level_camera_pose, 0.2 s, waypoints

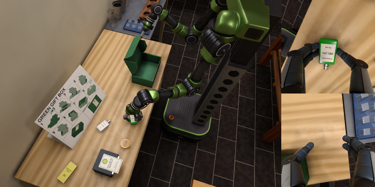R 42 1097 1216, -32 93 18, 35 -6 94, 75, tips 0 -47 145, 12 45 147, -12 46 147. L -13 1210 544, 2 99 -10, -98 0 -20, 41, tips 0 29 145, 12 -29 147, -12 -29 147. Base. Camera 2089, 2 85 52, 100 -3 0
R511774554468593518535494594075t500500500i500500500m500500500 L497803386502599490402500480041t500500500i500500500m500500500 B500500500

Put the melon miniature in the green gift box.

L497802386502599490402500480026t500486496i500514497m500514497
